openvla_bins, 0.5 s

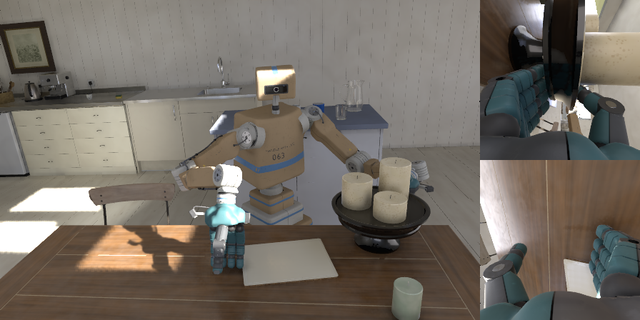R -52 313 1100, -4 98 -18, 13 18 98, 140, tips 0 -84 180, 43 81 184, 14 81 184, -14 81 184, -43 81 184. L 528 133 1334, -77 33 -55, -11 -91 -39, 46, tips 0 35 178, 43 -36 184, 14 -36 184, -14 -36 184, -43 -36 184. Camera 736, -7 -94 -34

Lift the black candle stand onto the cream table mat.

179 121 136 125 112 122 229 128 128 128 128 128 128 128 128 128 128 128 128 128 128 128 128 128 128 128 128 128 50 128 128 128 128 128 128 128 128 128 128 128 128 128 128 128
